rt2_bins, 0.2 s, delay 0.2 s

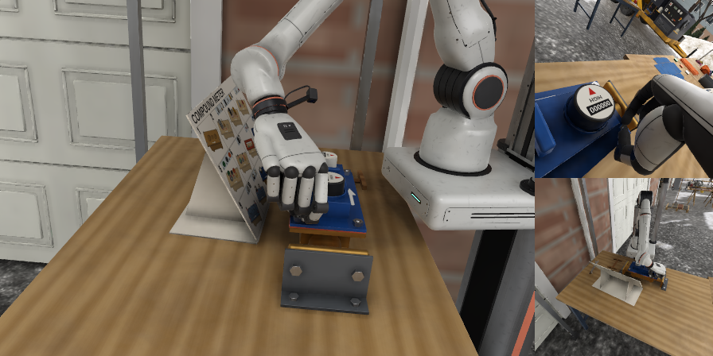R 457 206 110, -3 7 -100, -34 94 8, 1, tips 21 51 155, 26 83 157, 9 64 90, -14 61 80, -31 59 73. Base. Camera 629 937 516, -14 -91 -40, -99 12 6

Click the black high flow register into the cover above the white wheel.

0 129 128 129 128 128 128 252 123 114 134 125 141 135 128 128 128 128 128 128 128 128 128 128 128 128
